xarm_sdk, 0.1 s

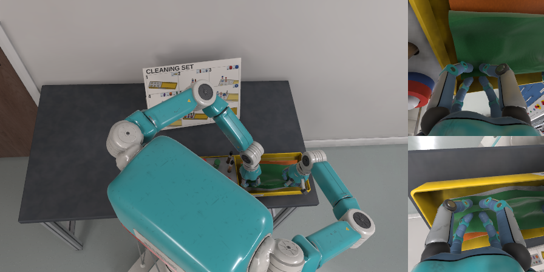R 464 -192 845, -9 11 -99, 11 99 10, 21, tips 0 -18 123, 17 0 123, 0 17 123, -17 0 123. L 357 -61 844, -2 -20 -98, 100 -10 0, 21, tips 0 17 123, 17 0 123, 0 -17 123, -17 0 123. Base. Camera -240 -145 2167, 43 24 -87, 60 -79 8
right.set_servo_cartesian([464.2, -191.5, 844.6, 174.3, -5.9, 174.3])
right.set_gripper_position(144)
right.move_thumb(0.0, -17.6, 123.3)
right.move_index(16.9, 0.0, 123.3)
right.move_middle(0.0, 17.1, 123.2)
right.move_ring(-16.9, 0.0, 123.3)
left.set_servo_cartesian([356.5, -61.4, 844.3, 180.0, 11.5, 84.4])
left.set_gripper_position(139)
left.move_thumb(0.0, 17.1, 123.1)
left.move_index(16.5, 0.0, 123.2)
left.move_middle(0.0, -16.9, 122.9)
left.move_ring(-16.9, 0.0, 122.9)
base.move(0.0, 0.0, 0.0)

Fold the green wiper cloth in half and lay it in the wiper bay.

right.set_servo_cartesian([464.1, -191.7, 845.2, 174.3, -5.9, 174.3])
right.set_gripper_position(182)
right.move_thumb(0.0, -20.5, 122.9)
right.move_index(20.6, 0.0, 123.2)
right.move_middle(0.0, 19.8, 123.2)
right.move_ring(-20.5, 0.0, 123.1)
left.set_servo_cartesian([356.4, -61.4, 844.4, 180.0, 11.5, 84.4])
left.set_gripper_position(188)
left.move_thumb(0.0, 20.0, 123.1)
left.move_index(20.3, 0.0, 123.2)
left.move_middle(0.0, -20.1, 123.7)
left.move_ring(-20.8, 0.0, 123.5)
